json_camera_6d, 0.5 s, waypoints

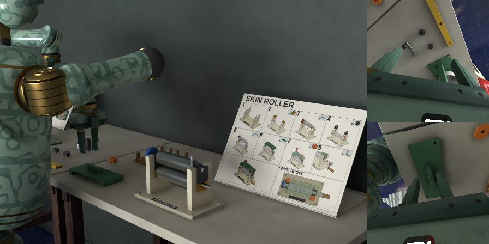R -311 86 1605, 0 98 22, 69 -16 71, 38. L -474 -97 1793, 2 97 22, -100 2 1, 110. Base. Camera 547, -1 -97 -23
{"right": {"position": [-0.311, 0.086, 1.605], "rotation": [-0.723, -0.152, 0.674, 0.691, -0.158, 0.706], "gripper": 0.038}, "left": {"position": [-0.474, -0.097, 1.793], "rotation": [-0.007, 0.223, -0.975, -1.000, 0.019, 0.012], "gripper": 0.110}, "base": [0.000, 0.000, 0.000]}

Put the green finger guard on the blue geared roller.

{"right": {"position": [-0.290, 0.150, 1.605], "rotation": [-0.729, -0.153, 0.667, 0.684, -0.170, 0.709], "gripper": 0.038}, "left": {"position": [-0.474, -0.097, 1.793], "rotation": [-0.007, 0.222, -0.975, -1.000, 0.020, 0.012], "gripper": 0.110}, "base": [0.000, 0.000, 0.000]}
